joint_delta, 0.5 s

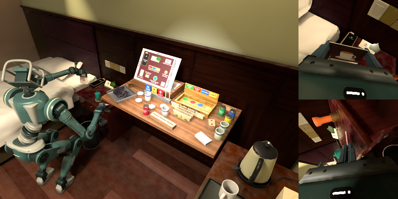R joints 6 34 -12 100 -140 30 83, 568 -264 28, 88 30 -37, -35 -13 -93, 4. L joints 88 9 -81 45 -141 52 53, 792 116 246, 85 6 -52, 7 -100 0, 100. Torso joints 132. Base. Camera -772 -1283 1239, 77 29 -57, 36 -93 0

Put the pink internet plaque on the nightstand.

R499498498494501494495531 L500500500500500500500496 B500500500
